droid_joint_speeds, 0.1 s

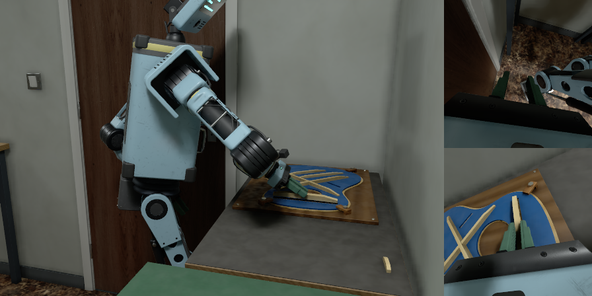R joints 50 57 -87 130 -10 -93 -64, 390 -300 900, 76 -34 -56, -50 -86 -15, 12. L joints -38 -8 25 94 74 -44 76, 73 281 628, 56 -32 -76, -50 -87 -1, 36. Torso joints 512. Base. Camera -171 -1460 1360, 23 94 -24, 97 -24 0

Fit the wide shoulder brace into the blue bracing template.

[-0.02, -0.02, -0.01, -0.04, -0.03, 0.02, 0.02, 1.00, 0.00, 0.00, 0.00, 0.00, 0.00, 0.00, 0.00, 0.67, 0.000, 0.000, 0.000, 0.00]
